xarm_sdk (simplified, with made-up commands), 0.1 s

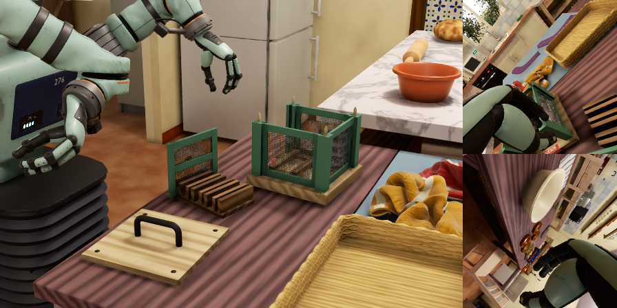R 474 -375 240, -49 -80 -34, 87 -48 -12, 33, tips 12 16 104, 18 62 105, 3 62 105. L 510 127 228, 0 1 -100, -100 -9 0, 17, tips 13 -25 104, 18 -54 105, 3 -54 105. Base. Camera 1099 -942 564, -43 82 -37, 89 47 0
right.set_servo_cartesian([474.2, -375.3, 240.3, -159.7, 69.0, 79.9])
right.set_gripper_position(346)
right.move_thumb(12.4, 16.5, 104.5)
right.move_index(17.5, 61.9, 105.2)
right.move_middle(3.4, 61.8, 105.5)
left.set_servo_cartesian([510.3, 126.5, 228.5, -179.8, 0.8, -85.1])
left.set_gripper_position(176)
left.move_thumb(12.8, -24.8, 104.2)
left.move_index(17.6, -54.0, 105.3)
left.move_middle(3.0, -54.1, 104.9)
base.move(0.0, 0.0, 0.0)

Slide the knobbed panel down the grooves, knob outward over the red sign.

right.set_servo_cartesian([474.2, -375.7, 240.1, -159.7, 69.0, 79.9])
right.move_thumb(12.8, 16.8, 104.5)
right.move_index(18.2, 61.4, 105.2)
left.set_servo_cartesian([492.7, 104.2, 233.9, -180.1, 0.1, -94.1])
left.set_gripper_position(179)
left.move_thumb(12.9, -24.5, 104.3)
left.move_index(17.5, -53.7, 105.3)
